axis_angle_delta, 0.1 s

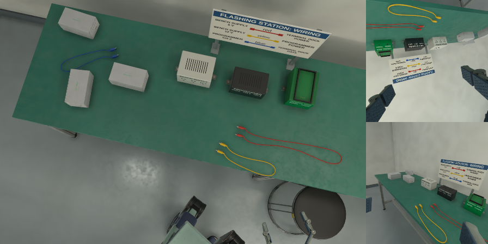R 362 -84 1059, 53 80 -27, -84 54 -4, 138. Base. Camera 190 266 2317, 15 14 -98, 67 -74 0

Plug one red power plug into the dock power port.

position: 0.0 0.0 0.0
base: 0.0 0.0 0.2
